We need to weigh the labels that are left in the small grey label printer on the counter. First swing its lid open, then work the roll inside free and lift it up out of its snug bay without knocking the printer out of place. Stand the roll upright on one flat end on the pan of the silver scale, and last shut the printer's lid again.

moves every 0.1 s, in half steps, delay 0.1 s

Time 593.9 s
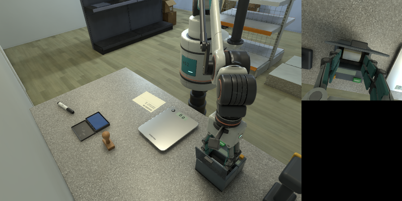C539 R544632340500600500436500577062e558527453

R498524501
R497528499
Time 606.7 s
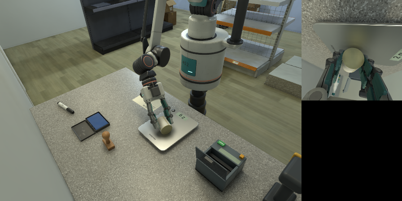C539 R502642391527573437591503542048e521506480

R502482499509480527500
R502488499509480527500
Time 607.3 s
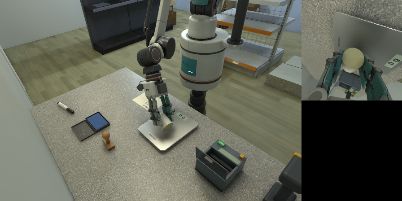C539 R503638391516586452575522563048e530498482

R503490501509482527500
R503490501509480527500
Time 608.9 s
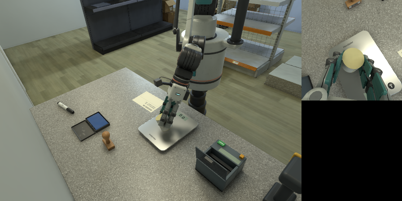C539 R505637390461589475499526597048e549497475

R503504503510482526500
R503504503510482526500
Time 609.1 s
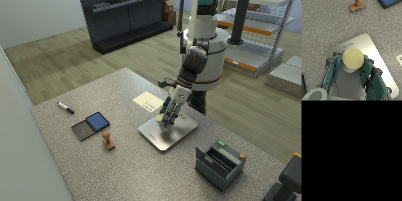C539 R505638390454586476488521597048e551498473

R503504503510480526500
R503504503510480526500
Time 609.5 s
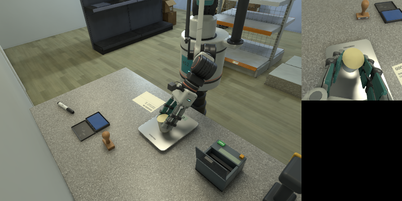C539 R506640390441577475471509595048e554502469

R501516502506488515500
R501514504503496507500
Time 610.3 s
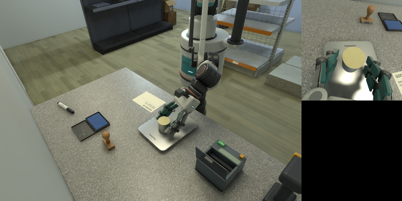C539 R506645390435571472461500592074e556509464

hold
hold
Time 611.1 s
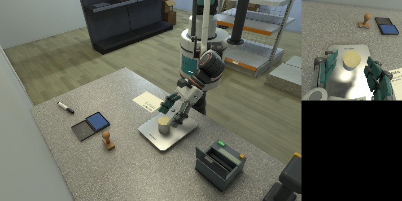C539 R509633390435571472461500592077e559499471

R510444427501490502500
R506454413501488502491
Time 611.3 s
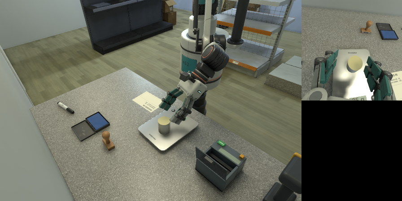C539 R511625385436571470457500590076e560495475

R507458409498486501500
R506458412497488499497
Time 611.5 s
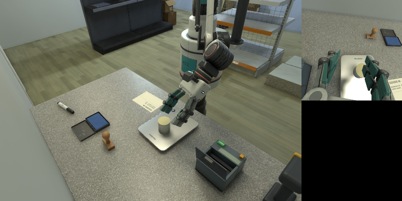C539 R511620375437571468454499589066e560495475

R508458413498488501500
R510460412496486501496
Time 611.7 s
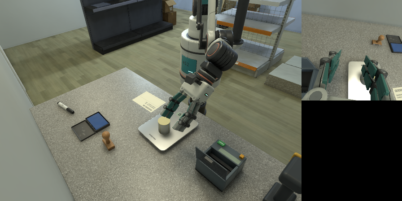C539 R512616365439571465450499587063e561496474

R517470413498488501500
R524480415498488501500
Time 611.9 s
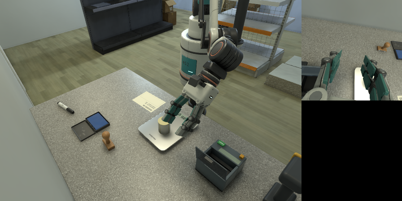C539 R513612355441571462446500584059e561497472

R533492420498488501497
R539500426498490501495
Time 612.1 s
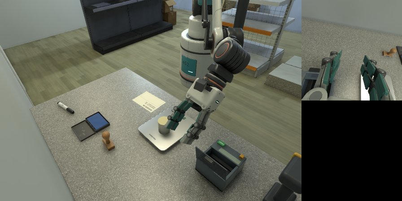C539 R516610345442571460442499582059e562501469

R543506435498492501500
R542510444498492501500
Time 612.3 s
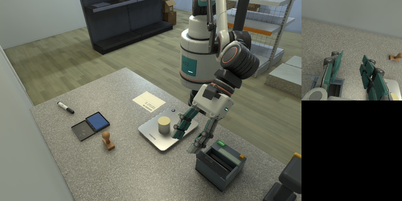C539 R520610337444571458440499580054e563505465

R534508461
R523504476497496499500
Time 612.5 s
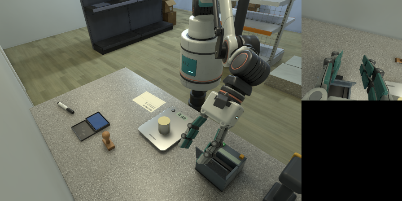C539 R525611330445571456438499578054e565510462

R509500490
R502498499
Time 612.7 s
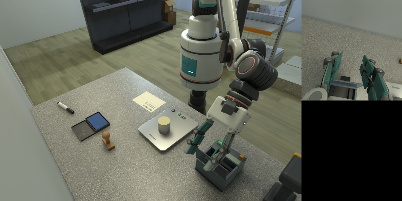C539 R527612327445571455437500577054e566512460

hold
hold
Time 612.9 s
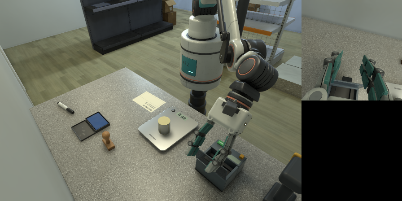C539 R527612326446571455436500577054e566512460

R498514501
R496532500
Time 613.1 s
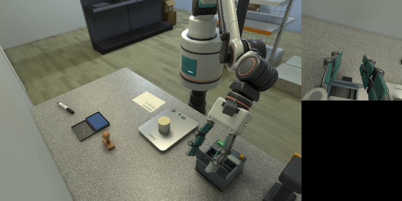C539 R527613326446571455436500577054e566512460

R498538501
R503534507
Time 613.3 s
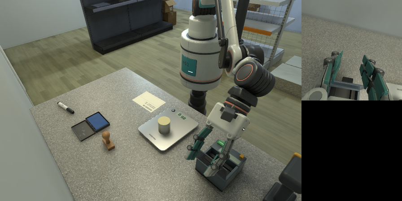C539 R527618326446571455436500577054e566515459

R513514516
R522492522
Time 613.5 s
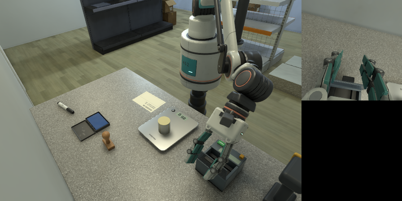C539 R528621326446571455436500577054e566517457

R527482526
R527482526
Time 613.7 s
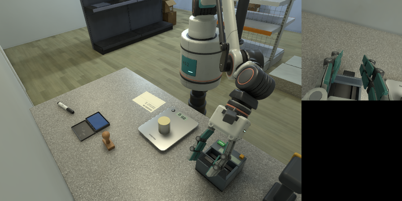C539 R530620329446570455436500577054e567515458

R529486525
R531490529
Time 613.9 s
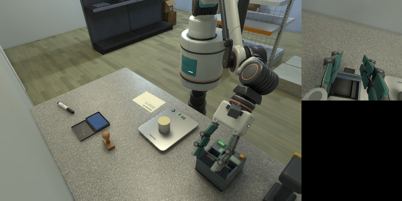C539 R533619331446570454436500577054e568513460

R537500533
R541512538
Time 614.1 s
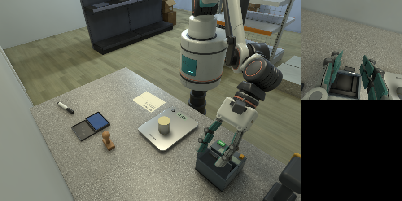C539 R537618334446570454436500577054e570510461

R540524536
R536534531
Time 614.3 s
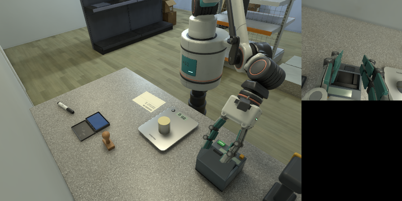C539 R542621338446570454436500577054e572509462

R527538526
R519538520
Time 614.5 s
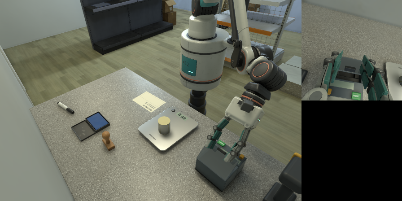C539 R546625341446570454436500577054e574509462

R512530514
R507522508
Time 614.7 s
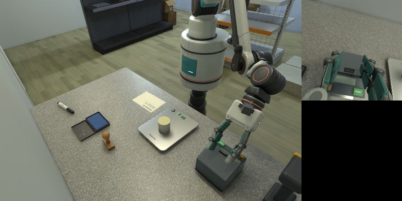C539 R547630343445570454436500577054e575511461

R503516503
R501512502
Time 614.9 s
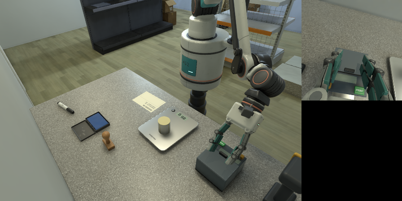C539 R548632343445570454436500577054e576513460

hold
hold
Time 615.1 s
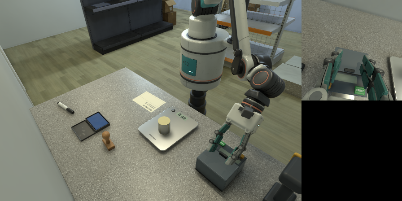C539 R548632343445570454436500577055e576514459

R501486502500500500510
R501466504500500500540
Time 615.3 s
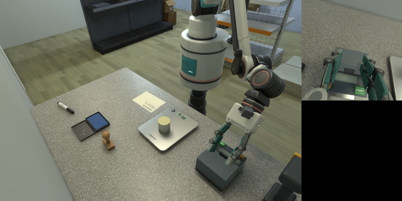C539 R548632343445570455436500577054e576514459

R506438509499500498540
R510424513499500498540
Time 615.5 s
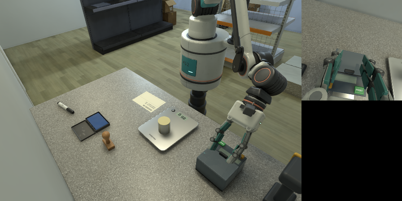C539 R548628343445570455436500577059e576512461

R510436513500500500540
R507456508500500500529
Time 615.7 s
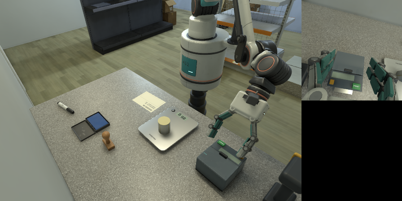C539 R550620345446571455436500577096e576506465

R503478503
hold
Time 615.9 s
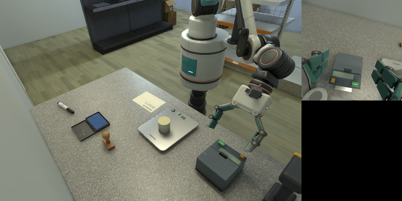C539 R550616345446571455436500577120e576503467

R500496504
hold
hold
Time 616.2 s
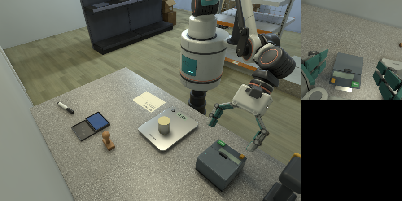C539 R550616345446571455436500577120e576503467

hold
hold
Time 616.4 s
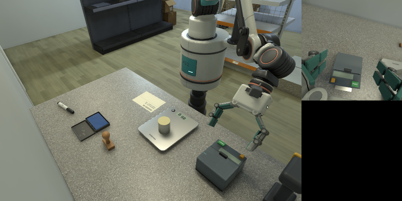C539 R550616345446571455436500577120e576503467

hold
hold
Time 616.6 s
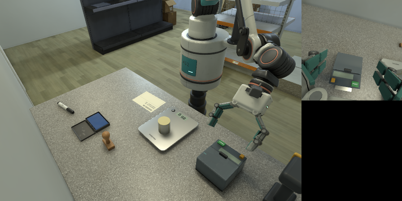C539 R550616345446571455436500577119e576503467

hold
hold
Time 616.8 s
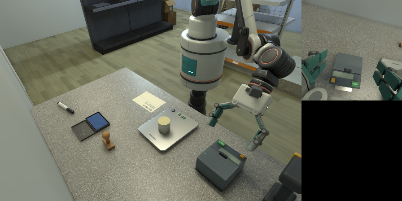C539 R550616345446571455436500577120e576503467

hold
hold
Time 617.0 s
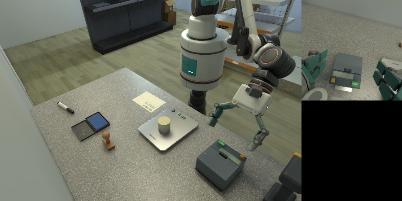C539 R550616345446571455436500577120e576503467

done
